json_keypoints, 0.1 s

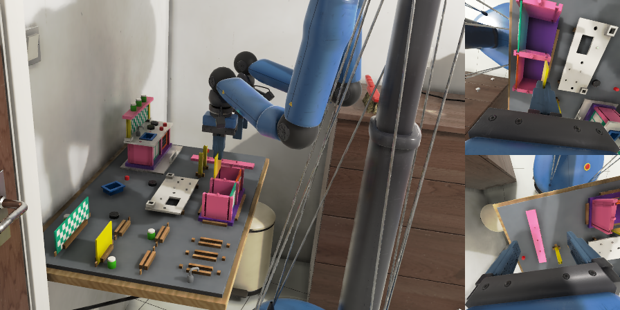R 327 -259 916, 0 0 -100, 0 100 0, 94. L 353 -42 913, 0 0 -100, 100 2 0, 3. Base. Camera 76 1354 1536, 15 -90 -40, -98 -20 7
{"right": {"points": [326.8, -259.0, 1036.0, 326.7, -316.0, 916.0, 326.7, -202.0, 916.0]}, "left": {"points": [353.1, -42.2, 1032.6, 364.1, -42.0, 912.6, 341.3, -42.4, 912.7]}, "base": [0.0, 0.0, 0.000]}

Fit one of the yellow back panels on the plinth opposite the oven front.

{"right": {"points": [326.7, -259.0, 1036.0, 326.7, -316.0, 916.0, 326.7, -202.0, 916.0]}, "left": {"points": [353.2, -42.3, 1028.6, 362.8, -42.0, 908.6, 342.8, -42.4, 908.7]}, "base": [-0.1, 0.0, 0.000]}
